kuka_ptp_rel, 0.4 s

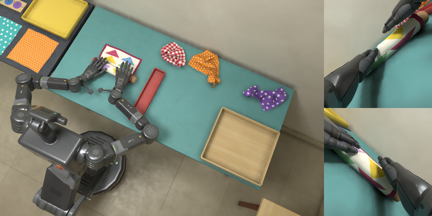R joints 72 37 -78 112 9 -64 73, 586 -74 15, 43 9 -90, 88 18 44, 29, tips 56 104 74, 27 143 97, 4 154 102, -17 145 98, -40 123 85. L joints 64 41 -76 116 3 -65 72, 558 89 -11, 44 -9 -89, -87 19 -45, 29, tips 55 -104 74, 27 -143 97, 4 -153 102, -17 -145 97, -39 -123 85. Torso joints 188. Base. Camera 75 -577 1626, 26 11 -96, 42 -91 1

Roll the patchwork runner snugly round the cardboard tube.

R: PTP_REL {A1 -2.30, A2 1.10, A3 -0.18, A4 4.24, A5 -2.60, A6 -2.66, A7 1.31}
R: GRIP(30.2)
R: SET_thumb({thumb_x 1.0, thumb_y -0.8, thumb_z -0.1})
L: GRIP(28.8)
L: SET_index({index_x -0.1, index_y -0.1, index_z -1.2})
L: SET_little({little_x -0.9, little_y 0.2, little_z -0.2})
